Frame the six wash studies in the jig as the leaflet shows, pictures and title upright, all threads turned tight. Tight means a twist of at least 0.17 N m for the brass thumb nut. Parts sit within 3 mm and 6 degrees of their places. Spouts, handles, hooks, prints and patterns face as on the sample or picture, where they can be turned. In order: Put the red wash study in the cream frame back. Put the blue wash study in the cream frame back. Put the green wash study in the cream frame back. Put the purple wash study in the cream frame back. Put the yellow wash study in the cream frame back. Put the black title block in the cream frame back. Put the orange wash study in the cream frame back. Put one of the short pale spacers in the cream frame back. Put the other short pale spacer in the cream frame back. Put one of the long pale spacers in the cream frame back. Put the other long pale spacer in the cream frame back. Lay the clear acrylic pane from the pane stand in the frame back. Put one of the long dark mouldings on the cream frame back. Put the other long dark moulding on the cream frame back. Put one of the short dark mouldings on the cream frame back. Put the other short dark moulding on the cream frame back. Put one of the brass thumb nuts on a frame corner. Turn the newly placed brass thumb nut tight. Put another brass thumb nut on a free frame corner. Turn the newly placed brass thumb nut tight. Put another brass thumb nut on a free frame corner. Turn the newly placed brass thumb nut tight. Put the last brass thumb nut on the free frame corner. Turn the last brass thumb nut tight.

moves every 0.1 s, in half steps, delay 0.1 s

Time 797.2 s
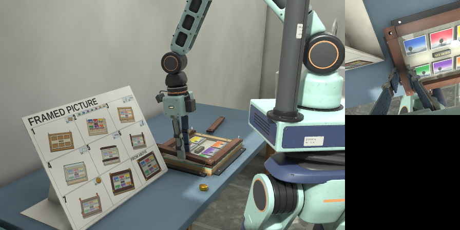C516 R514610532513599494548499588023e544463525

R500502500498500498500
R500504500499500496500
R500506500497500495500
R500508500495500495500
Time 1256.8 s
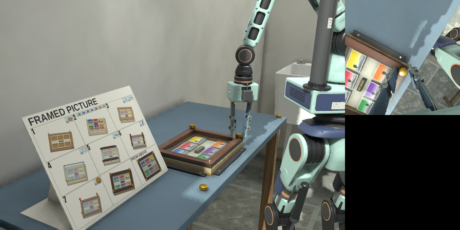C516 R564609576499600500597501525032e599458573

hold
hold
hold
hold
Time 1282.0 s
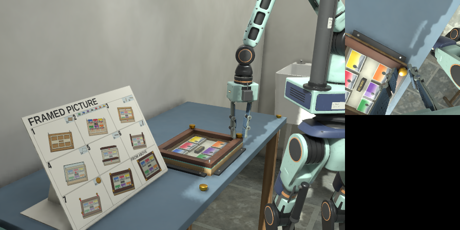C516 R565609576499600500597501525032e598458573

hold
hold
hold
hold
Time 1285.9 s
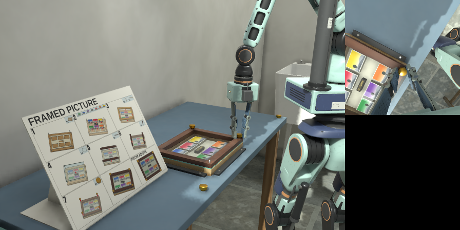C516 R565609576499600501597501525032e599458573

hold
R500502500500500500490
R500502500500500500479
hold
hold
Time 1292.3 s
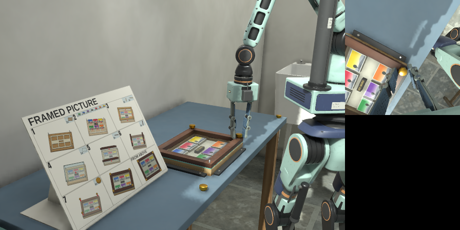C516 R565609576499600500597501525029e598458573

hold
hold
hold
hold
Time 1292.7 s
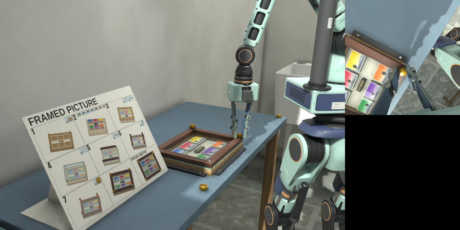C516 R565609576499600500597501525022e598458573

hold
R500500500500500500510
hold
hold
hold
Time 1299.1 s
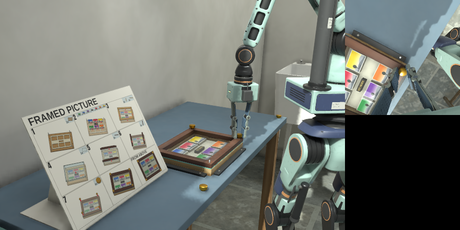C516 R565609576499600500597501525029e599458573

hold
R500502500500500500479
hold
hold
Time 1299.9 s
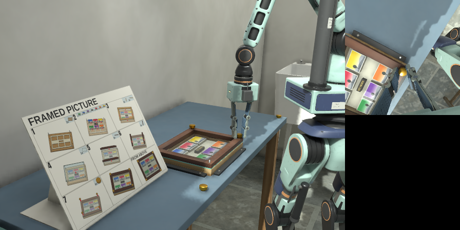C516 R565609576499600501597501525022e598458573

hold
R500500500500500500510
hold
hold
hold
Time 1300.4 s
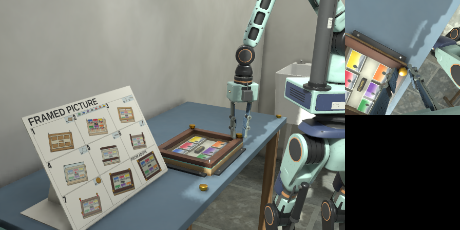C516 R564609576499600500597501525032e598458573

R500502500500500500479
hold
hold
hold
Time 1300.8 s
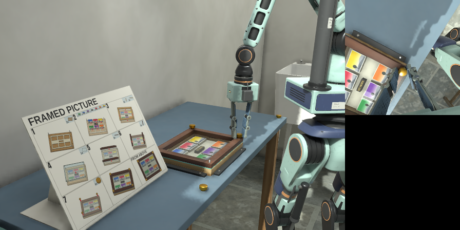C516 R565609576499600501597501525023e598458573

hold
hold
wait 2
R500500500500500500510
hold
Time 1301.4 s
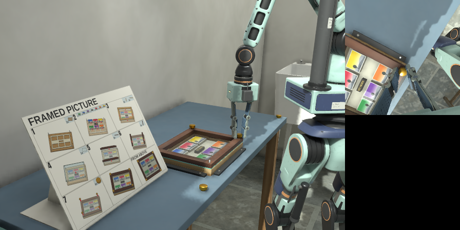C516 R565609576499600501597501525022e598458573

hold
hold
R500502500500500500479
hold
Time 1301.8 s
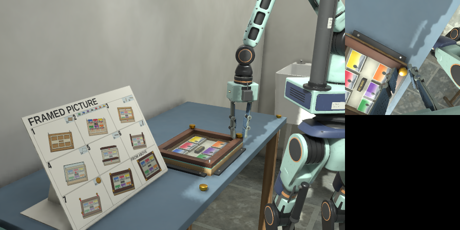C516 R564609576499600500597501525032e598458573

hold
hold
hold
hold
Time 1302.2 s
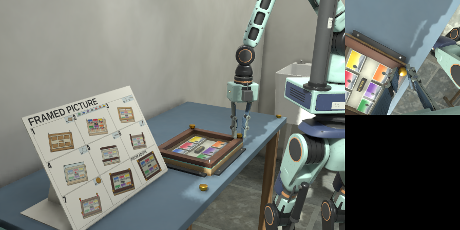C516 R565609576499600500597501525022e598458573

hold
hold
R500500500500500500510
hold
hold
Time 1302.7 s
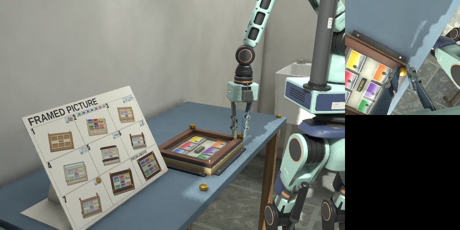C516 R564609576499600501597501525029e598458573

hold
R500502500500500500479
hold
hold
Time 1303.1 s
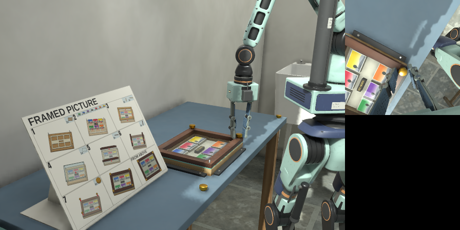C516 R565609576499600500597501525031e598458573

hold
hold
hold
hold
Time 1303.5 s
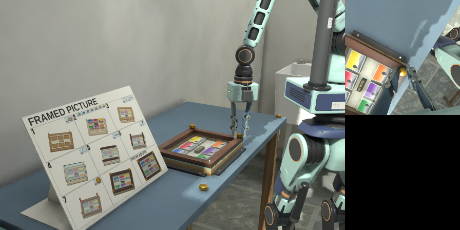C516 R565609576499600501597501525022e598458573

hold
R500500500500500500510
hold
hold
hold
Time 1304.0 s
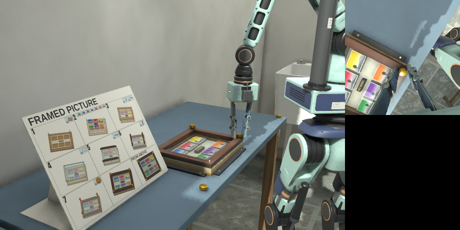C516 R564609576499600501597501525032e598458573

R500502500500500500479
hold
hold
hold
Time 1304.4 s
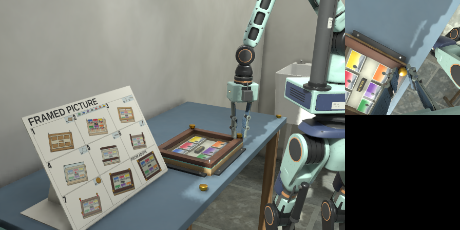C516 R565609576499600500597501525023e598458573

hold
hold
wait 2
R500500500500500500510
hold
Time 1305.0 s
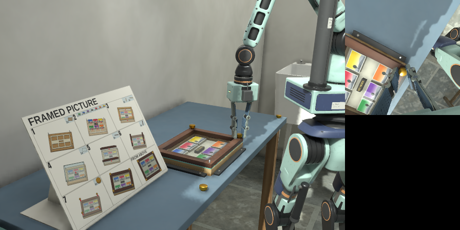C516 R565609576499600501597501525022e598458573

hold
hold
R500502500500500500479
hold
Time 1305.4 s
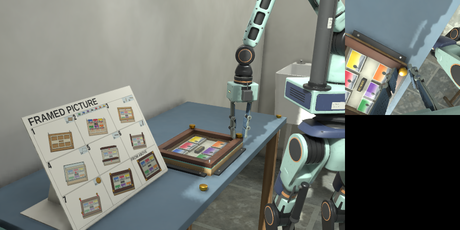C516 R564609576499600500597501525032e598458573

hold
hold
hold
hold
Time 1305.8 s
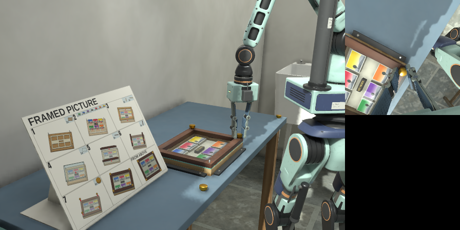C516 R565609576499600500597501525022e598458573

hold
hold
R500500500500500500510
hold
hold
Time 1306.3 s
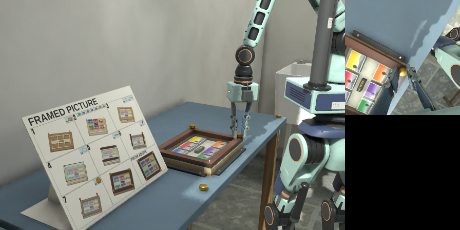C516 R564609576499600500597501525030e598458573

hold
R500502500500500500479
hold
hold
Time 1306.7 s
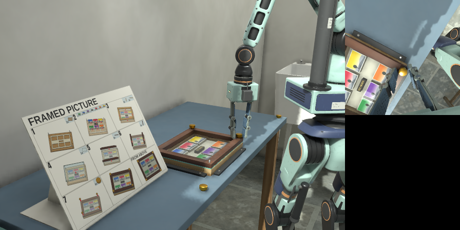C516 R565609576499600500597501525028e598458573

hold
hold
hold
hold
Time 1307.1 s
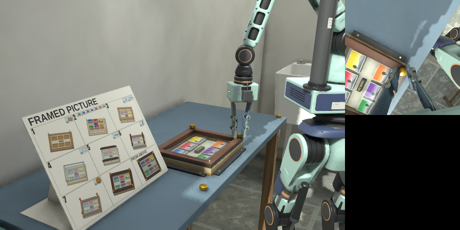C516 R565609576499600500597501525022e598458573

hold
R500500500500500500510
hold
hold
hold
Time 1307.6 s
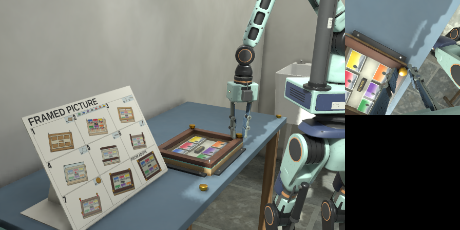C516 R564609576499600500597501525032e598458573

R500502500500500500479
hold
hold
hold
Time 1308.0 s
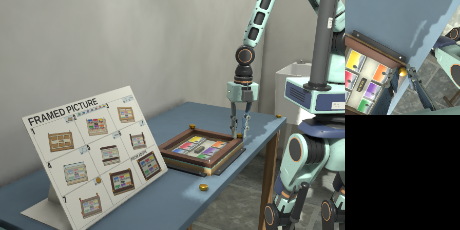C516 R565609576499600500597501525023e598458573

hold
hold
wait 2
R500500500500500500510
R500500500500500500509
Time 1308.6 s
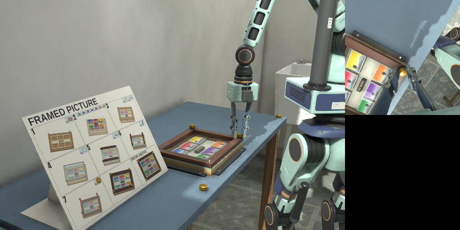C516 R565609576499600500597501525023e598458573

hold
hold
R500502500500500500480
hold
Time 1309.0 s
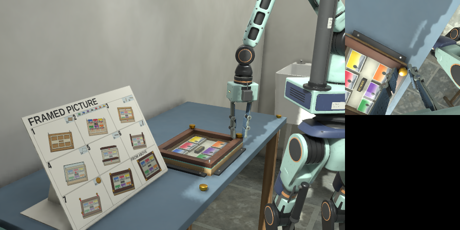C516 R565609576499600500597501525030e598458573

hold
hold
hold
hold
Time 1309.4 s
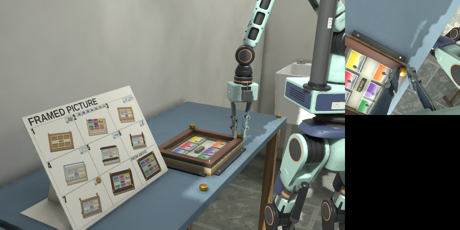C516 R565609576499600500597501525022e598458573

hold
hold
R500500500500500500510
hold
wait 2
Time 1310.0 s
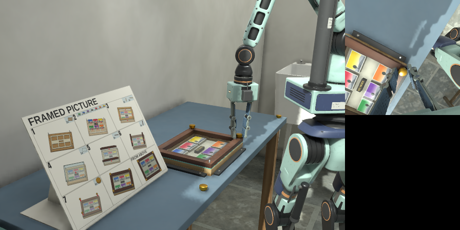C516 R565609576499600501597501525032e598458573

R500502500500500500479
hold
hold
hold
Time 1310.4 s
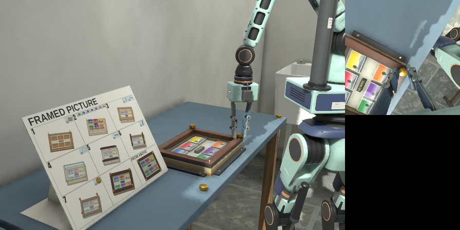C516 R565609576499600501597501525023e598458573

hold
hold
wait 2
R500500498500500500510
hold
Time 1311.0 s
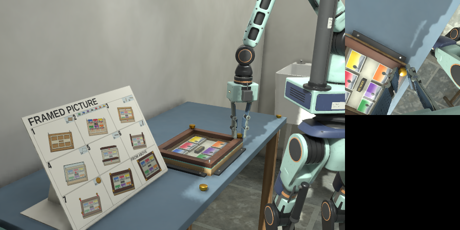C516 R565609576499600501597501525022e598458573

hold
hold
R500502500500500500479
hold
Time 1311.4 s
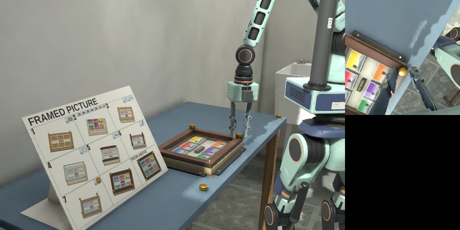C516 R565609576499600501597501525032e599458573

hold
hold
hold
hold
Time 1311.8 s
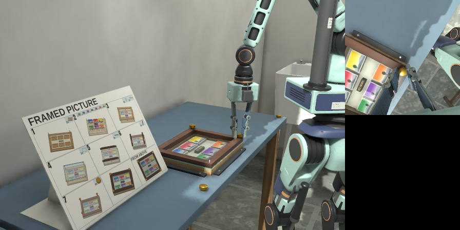C516 R565609576499600501597501525022e598458573

hold
hold
R500500500500500500510
hold
hold
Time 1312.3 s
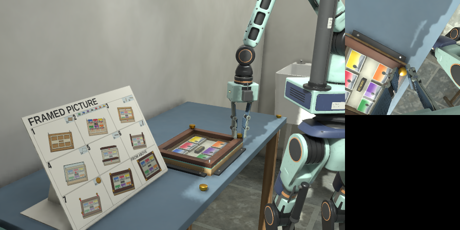C516 R565609576499600500597501525031e599458573

hold
R500502502500500500479
hold
hold
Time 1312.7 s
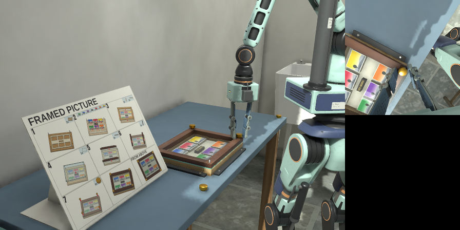C516 R565609576499600500597501525025e598458573

hold
hold
hold
hold
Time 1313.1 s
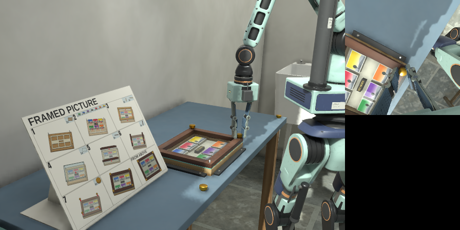C516 R565609576499600500597501525022e598458573

hold
R500500500500500500510
hold
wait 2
R500502500500500500479
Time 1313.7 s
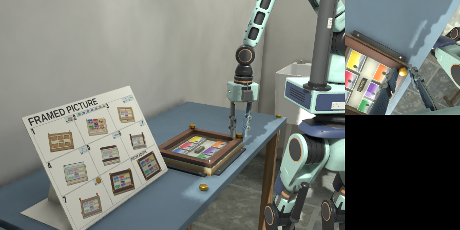C516 R565609576499600500597501525032e599458573

hold
hold
hold
hold
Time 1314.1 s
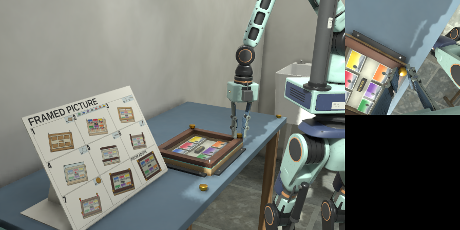C516 R565609576499600500597501525022e598458573

hold
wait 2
R500500500500500500510
hold
hold
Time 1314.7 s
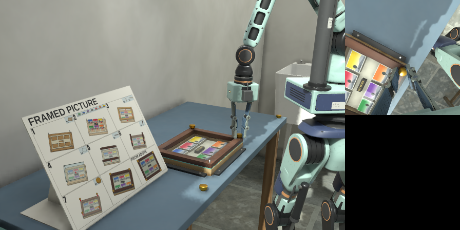C516 R565609576499600500597501525025e598458573

hold
R500502500500500500480
hold
hold
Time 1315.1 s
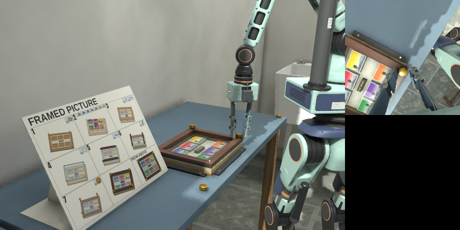C516 R565609576499600500597501525026e598458573

hold
hold
hold
hold
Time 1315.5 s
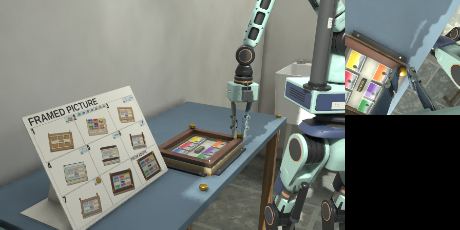C516 R565609576499600500597501525022e598458573

hold
R500500498500500500510
hold
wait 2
R500502502500500500480
